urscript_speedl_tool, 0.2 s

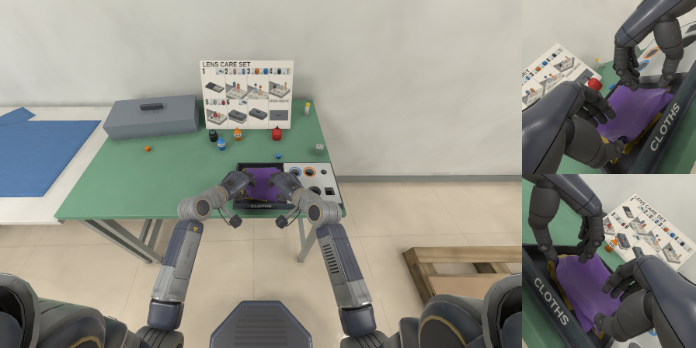R 51 605 403, -22 90 38, -46 -44 77, 30, tips 15 25 124, 21 70 125, 4 70 125, -12 70 122, -28 72 109. L -47 603 403, 26 90 37, -52 45 -73, 31, tips 15 -24 124, 21 -70 125, 4 -70 125, -12 -71 122, -28 -73 109. Base. Head 0 52. Camera 1499, 0 78 62, 100 0 0

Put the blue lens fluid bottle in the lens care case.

speedl(in_tool([0.003, -0.001, -0.010, 0.04, 0.02, 0.01]), a=5) # right
rq_move(132) # right
set_thumb([0.000, -0.009, 0.000]) # right
set_index([0.000, 0.015, 0.001]) # right
set_middle([0.000, 0.015, 0.000]) # right
set_ring([0.000, 0.014, 0.000]) # right
set_little([0.000, 0.013, 0.000]) # right
speedl(in_tool([0.004, -0.002, -0.010, -0.04, 0.02, -0.01]), a=5) # left
rq_move(130) # left
set_thumb([0.000, 0.010, 0.000]) # left
set_index([0.000, -0.011, 0.000]) # left
set_middle([0.000, -0.006, 0.000]) # left
set_ring([0.000, -0.011, 0.000]) # left
set_little([0.000, -0.011, 0.000]) # left
set_base([0.000, 0.000, 0.00])
set_head([0.00, 0.00])
